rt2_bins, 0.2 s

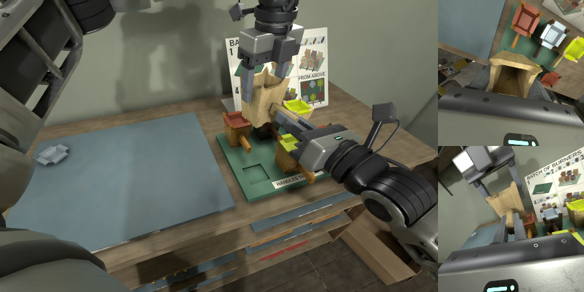R 462 62 1096, 56 83 -2, 81 -55 -22, 13. L 505 127 1116, 0 0 -100, 83 -56 0, 71. Base. Head 26 45. Camera 113 36 1339, 63 32 -71, 45 -90 0

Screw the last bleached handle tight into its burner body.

0 127 128 128 181 204 136 255 128 128 128 128 128 128 113 128 128 128 128 128
